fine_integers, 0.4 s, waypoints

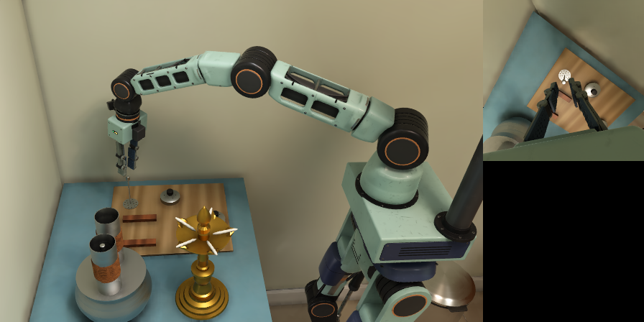R 680 -298 163, 10 -7 -99, -62 -79 0, 27. Base. Camera 511 828 1053, -12 -78 -61, -99 10 6
68043,-29813,16346,29286,-10133,1773,2746,0,0,0

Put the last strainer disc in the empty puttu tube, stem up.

68148,-29963,13155,29286,-10133,1877,2746,-4,-15,0
